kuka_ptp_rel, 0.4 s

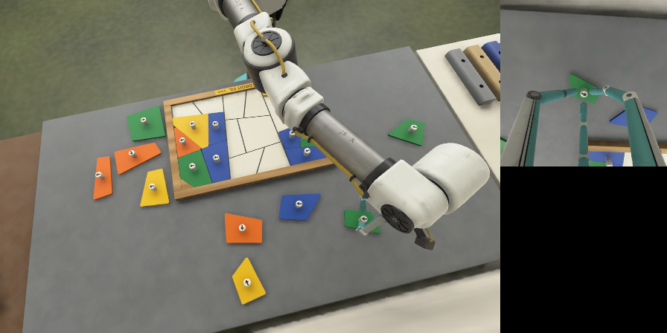R joints 103 21 -79 22 -101 98 -39, 794 -275 48, 0 0 -100, -77 -64 0, 28, tips 0 -21 199, 18 10 199, -18 10 199. Torso joints 231. Base. Camera 743 -565 700, -33 20 -92, 59 81 -4

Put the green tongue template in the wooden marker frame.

PTP_REL {A1 -0.07, A2 0.54, A3 0.03, A4 1.10, A5 0.08, A6 0.15, A7 0.55}
GRIP(28.1)
